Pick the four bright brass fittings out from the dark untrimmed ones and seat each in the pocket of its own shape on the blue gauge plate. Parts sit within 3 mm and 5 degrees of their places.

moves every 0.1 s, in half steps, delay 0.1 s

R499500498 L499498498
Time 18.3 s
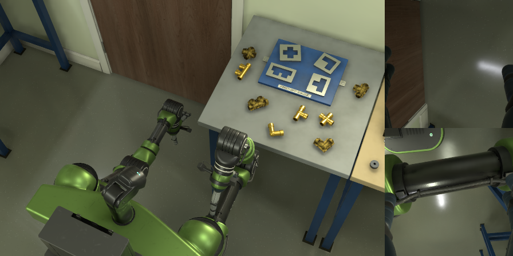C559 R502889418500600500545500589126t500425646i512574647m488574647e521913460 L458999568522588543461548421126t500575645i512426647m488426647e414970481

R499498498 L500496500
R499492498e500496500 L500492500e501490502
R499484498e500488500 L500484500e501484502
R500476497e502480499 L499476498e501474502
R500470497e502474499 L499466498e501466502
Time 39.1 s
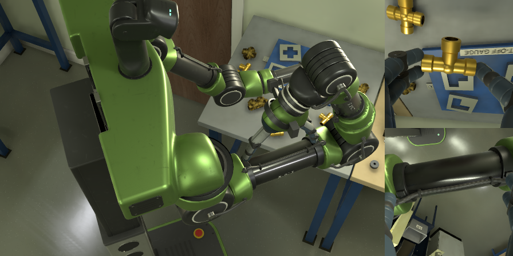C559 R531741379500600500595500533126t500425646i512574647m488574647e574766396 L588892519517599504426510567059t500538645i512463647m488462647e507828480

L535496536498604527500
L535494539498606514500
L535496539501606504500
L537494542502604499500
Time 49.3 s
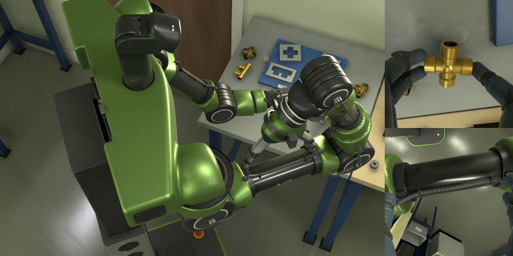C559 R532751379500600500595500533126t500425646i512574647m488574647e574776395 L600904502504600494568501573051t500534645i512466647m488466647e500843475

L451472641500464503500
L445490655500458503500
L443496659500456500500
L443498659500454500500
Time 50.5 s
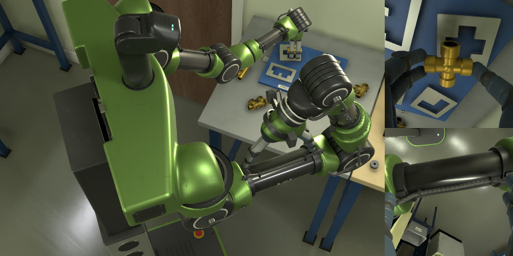C559 R532751379500600500595500533126t500425646i512574647m488574647e574776395 L576899574506600497510503599051t500534645i512466647m488466647e504830506

L492510509
hold
hold
L499498496
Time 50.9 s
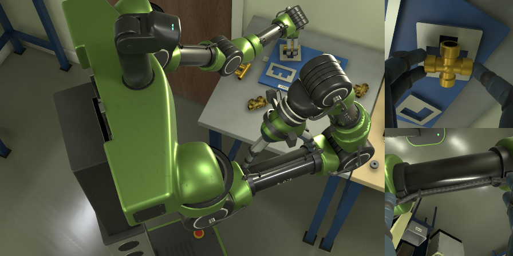C559 R532751379500600500595500533126t500425646i512574647m488574647e574776395 L575902579506600498506502600051t500534645i512466647m488466647e505827508

hold
hold
L498500497500504500500
L498502494500506500500
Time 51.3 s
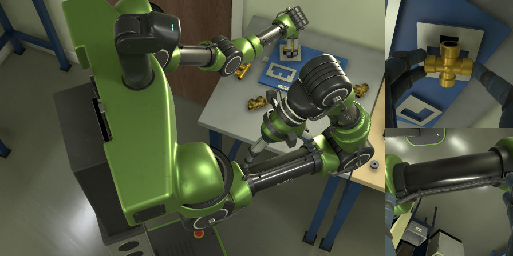C559 R532751379500600500595500533126t500425646i512574647m488574647e574776395 L575903579506600498506502600051t500534645i512466647m488466647e505827508

L497508492498506501500
L498510494498506501500
L499510496
L498510497
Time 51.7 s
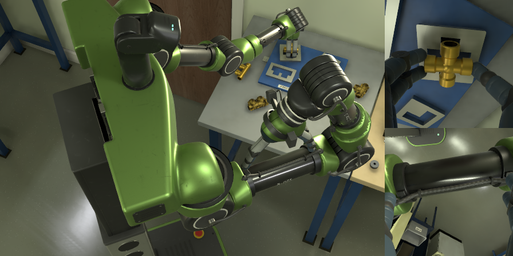C559 R532751379500600500595500533126t500425646i512574647m488574647e574776395 L575904578505600497509502600051t500534645i512466647m488466647e505827509

L498506497
L498502497
L498498497
hold
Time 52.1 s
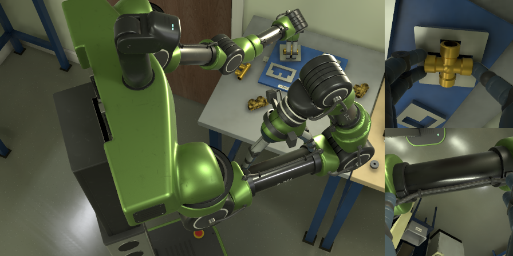C559 R532751379500600500595500533126t500425646i512574647m488574647e574776395 L575906578505600497510503599051t500534645i512466647m488466647e506826509

hold
hold
hold
L498496494
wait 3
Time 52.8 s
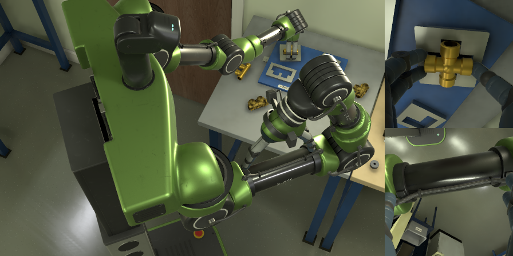C559 R532751379500600500595500533126t500425646i512574647m488574647e574776395 L575906578505600497510503599051t500534645i512466647m488466647e506826509

L498498497t500490498i500508499m500509499
Lt500497500i500503500m500503500
L498496497t500501500i500499500m500499500
Lt500502500i500498500m500498500
Lt500503500i500497500m500497500
Lt500503500i500497500m500496500
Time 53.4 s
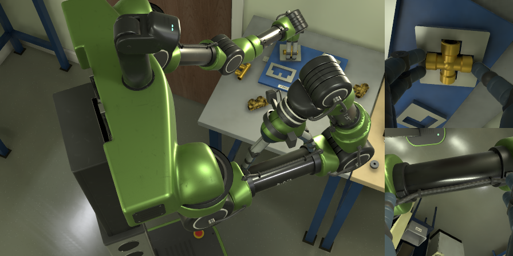C559 R532751379500600500595500533126t500425646i512574647m488574647e574776395 L575906578505600497510503599055t500536645i512464647m488464647e506826509

Lt500503500i500497500m500497500
hold
Lt500501500
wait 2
R498494497 L498492497
R498480497e500486500 L498478497e504476502
R498464497e500468500 L498462497e504458502
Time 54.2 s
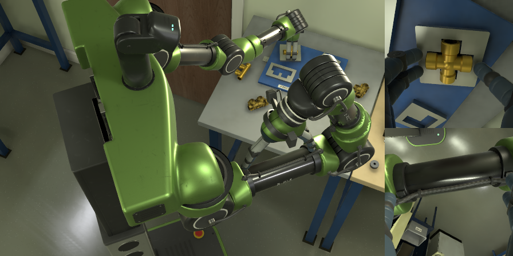C559 R532751379500600500595500533126t500425646i512574647m488574647e574776395 L575906578505600497510503599061t500539645i512461647m488461647e506826509

R498450497e500456500 L498448497e504444502
R496450495e499456498 L495448496e505440504
R498460497e499466498 L495458496e505450504
R498478497 Le505466504
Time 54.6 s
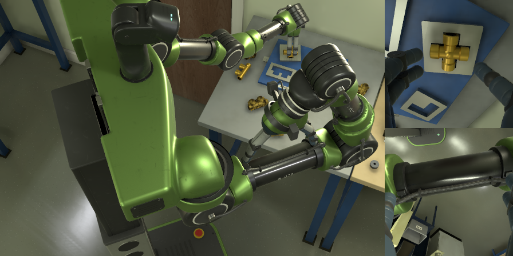C559 R531743379500600500595500533126t500425646i512574647m488574647e574768396 L575898578505600497510503599061t500539645i512461647m488461647e506820509

L498488497
hold
hold
hold
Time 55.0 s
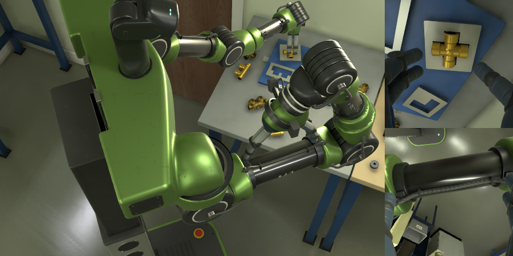C559 R532741379500600500595500533126t500425646i512574647m488574647e574766395 L575896578505600497510503599061t500539645i512461647m488461647e506816509

hold
L488496494t500506500i500495500m500494500
L476498488501504502500t500515500i500486500m500486500
L447500477502512503500t500515500i500486500m500486500
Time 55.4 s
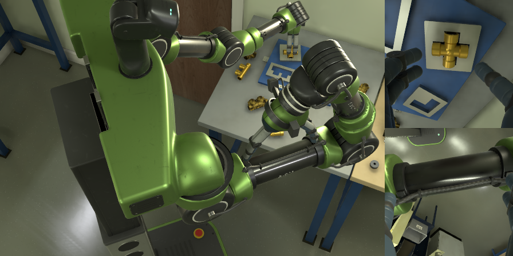C559 R532741379500600500595500533126t500425646i512574647m488574647e574766395 L574896577505600497510503599066t500542645i512459647m488459647e505817509

L419500466504518505500
L394500458505528506500
L379500451505534506500
L371502447504538509500
